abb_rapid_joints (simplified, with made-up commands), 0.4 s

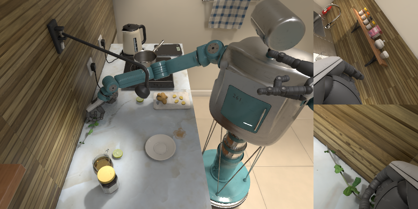R joints 52 48 -24 53 49 -55 25, 616 -543 34, 15 22 -96, 84 -55 0, 0, tips 18 40 106, 19 52 107, 6 44 67. L joints 101 43 -35 121 -111 76 -35, 439 96 582, 32 -95 3, -91 -30 28, 72, tips 15 12 123, 16 -105 124, 6 -44 79. Torso joints 349. Camera 882 185 849, -50 -51 -70, -71 70 0
T_ROB_R: MoveAbsJ [51.9,47.7,-23.8,53.3,48.8,-55.4,25.5], v10, fine, tool0;
T_ROB_R: g_MoveTo 0.0;
T_ROB_R: Set_thumb [17.8,39.8,105.7];
T_ROB_R: Set_index [19.3,51.7,107.4];
T_ROB_R: Set_middle [6.5,43.6,67.2];
T_ROB_L: MoveAbsJ [100.7,43.3,-35.4,120.9,-110.9,76.4,-34.9], v10, fine, tool0;
T_ROB_L: g_MoveTo 71.7;
T_ROB_L: Set_thumb [15.1,12.2,123.0];
T_ROB_L: Set_index [15.6,-105.3,123.9];
T_ROB_L: Set_middle [6.2,-43.6,78.7];
Set_torso [349.2];

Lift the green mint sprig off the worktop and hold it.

T_ROB_R: MoveAbsJ [44.5,51.6,-21.9,64.7,49.1,-54.0,29.2], v150, fine, tool0;
T_ROB_R: Set_thumb [18.8,44.3,103.7];
T_ROB_R: Set_index [20.3,47.7,105.4];
T_ROB_R: Set_middle [6.5,44.1,64.7];
T_ROB_L: MoveAbsJ [98.9,42.3,-36.7,122.1,-109.9,75.7,-36.3], v80, fine, tool0;
T_ROB_L: g_MoveTo 54.2;
T_ROB_L: Set_thumb [15.2,0.0,124.2];
T_ROB_L: Set_index [15.6,-91.1,125.3];
T_ROB_L: Set_middle [6.0,-43.3,74.9];
